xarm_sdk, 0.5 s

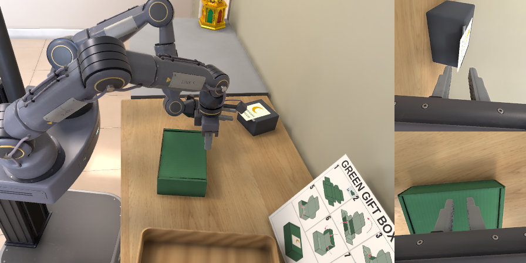R 556 -35 148, 5 0 -100, 5 -100 0, 20. L 642 200 88, 96 20 -21, 19 11 98, 26. Base. Camera 507 -795 842, 1 76 -65, 99 6 9
right.set_servo_cartesian([555.9, -35.0, 147.9, 179.9, -2.7, 3.1])
right.set_gripper_position(155)
left.set_servo_cartesian([641.6, 199.7, 88.5, 102.0, 4.1, 102.7])
left.set_gripper_position(201)
base.move(0.0, 0.0, 0.0)

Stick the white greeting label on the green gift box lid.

right.set_servo_cartesian([556.2, -34.8, 147.6, 179.9, -2.7, 3.1])
left.set_servo_cartesian([681.2, 222.1, 79.7, 102.0, 4.1, 102.8])
base.move(0.0, -0.1, 0.0)
